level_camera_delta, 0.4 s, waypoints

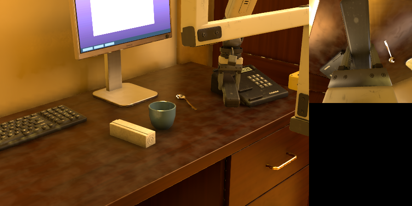R 228 507 1462, -4 99 -13, -100 -5 -2, 40. Camera 1352, 0 36 93, 100 1 0

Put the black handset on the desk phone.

R544487593510458499490
